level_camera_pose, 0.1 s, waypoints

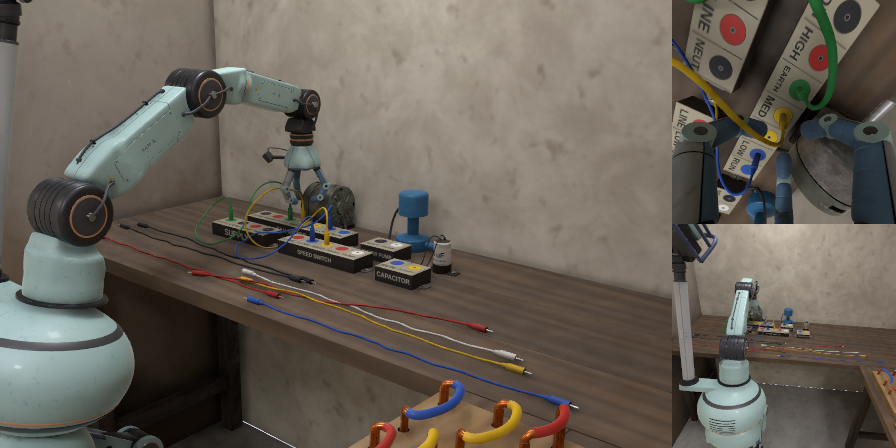R -88 473 1936, 0 100 -1, 67 1 74, 40, tips 0 -28 133, 24 14 132, -24 14 133. Base. Camera 560, 0 26 96, 100 1 0
R478618734500600499567501574040t500500500i500500500m500500500 B500500500

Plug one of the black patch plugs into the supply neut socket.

R477610733499600500567501575040t500500501i499500500
